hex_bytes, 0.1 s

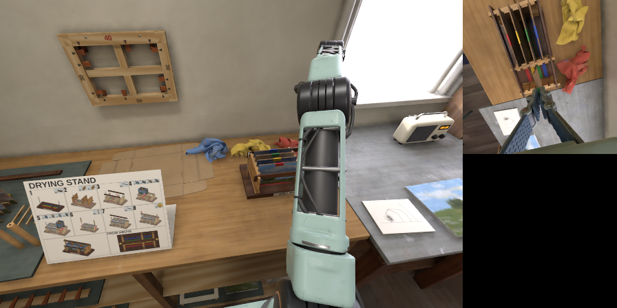R 336 457 681, 10 99 1, -14 0 99, 3. Base. Camera 746, 0 67 75, 100 0 0

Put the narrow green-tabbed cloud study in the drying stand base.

7FE7FC817800800800FFE800800800
